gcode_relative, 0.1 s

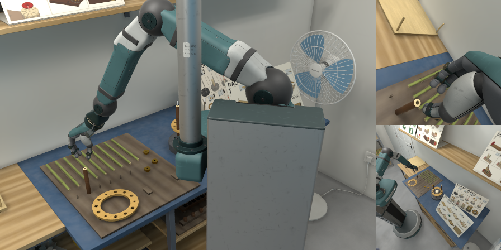R 169 614 1029, 0 -1 -100, 20 98 -1, 28, tips 15 25 124, 24 68 126, 6 68 125. Base. Camera -846 -12 1764, 85 21 -48, 23 -97 -2

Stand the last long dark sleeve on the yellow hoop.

G91 G1 X0.0 Y0.0 Z0.0 A0.0 B0.0 C0.0 S28.1
